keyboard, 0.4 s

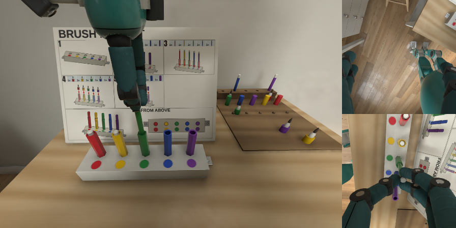R -57 99 170, -3 100 5, -18 -6 98, 0, tips 0 -6 145, 12 9 146, -12 7 146. L -410 -140 -46, 1 100 0, 91 -1 41, 126, tips 0 75 145, 12 -74 147, -12 -74 147. Base. Head -24 37. Camera 278, 0 60 80, 100 0 0

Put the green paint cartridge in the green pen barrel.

R> f48
